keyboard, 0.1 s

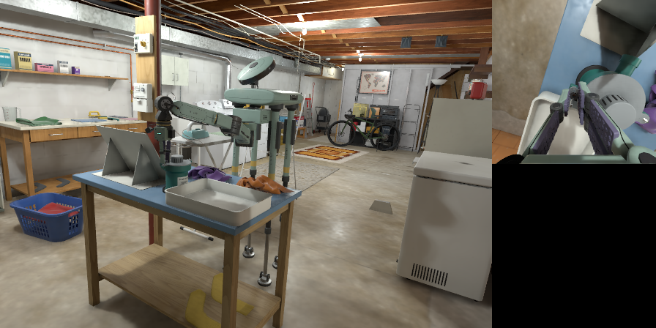R -353 311 1374, 0 100 0, 19 0 98, 13. Base. Camera 478, 1 22 97, 100 -5 0

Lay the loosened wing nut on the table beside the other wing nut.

> d1 q12 x12
